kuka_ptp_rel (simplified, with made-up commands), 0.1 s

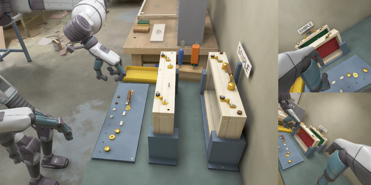R joints 74 99 -54 111 118 -34 -29, 620 -516 346, 25 15 -96, 84 46 29, 119, tips 21 -14 152, 30 130 154, 6 130 155. L joints 104 25 -86 112 46 -90 86, 680 -81 245, -2 -2 -100, -100 0 2, 16, tips 24 -33 133, 26 -84 135, 9 -55 93. Torso joints 471. Base. Camera 952 -829 783, -16 77 -62, 99 15 -6

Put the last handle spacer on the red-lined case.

R: PTP_REL {A1 -0.04, A2 -0.03, A3 -0.06, A4 -0.04, A5 0.01, A6 0.03, A7 -0.05}
L: PTP_REL {A1 -1.14, A2 -1.84, A3 -1.10, A4 -1.65, A5 -1.68, A6 0.39, A7 0.73}
